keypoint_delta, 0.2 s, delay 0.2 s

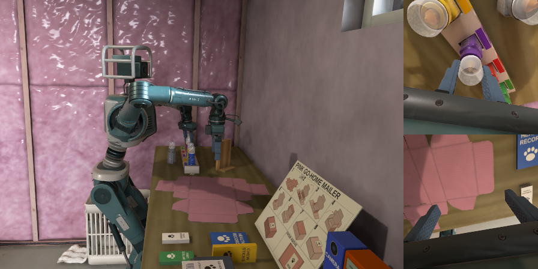R 69 342 1271, 0 100 0, 6 0 -100, 110. L -65 461 1995, 11 98 14, -77 0 63, 36. Base. Camera 1424, 1 21 98, 100 -4 0

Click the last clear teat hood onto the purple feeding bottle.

R500500500 L500504500506500496497499504 B500500500
